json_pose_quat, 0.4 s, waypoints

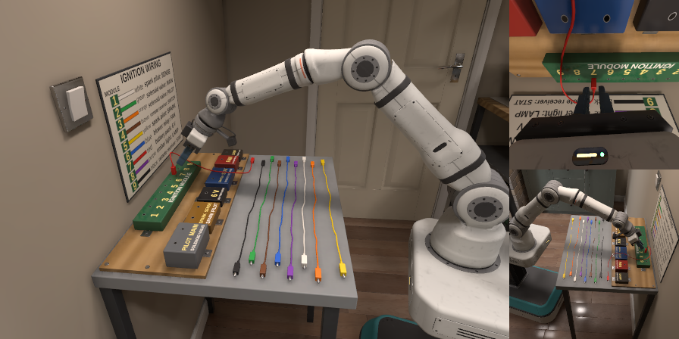R 831 65 943, 59 16 -79, -32 95 -5, 17. Base. Camera 279 785 1350, 36 -81 -46, -92 -39 -4
{"arm": {"position": [0.831, 0.065, 0.943], "rotation": [0.322, -0.161, 0.932, 0.029], "gripper": 0.017}, "base": [0.000, 0.000, 0.000]}

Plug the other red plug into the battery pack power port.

{"arm": {"position": [0.782, 0.042, 1.000], "rotation": [0.198, -0.337, 0.918, -0.064]}}
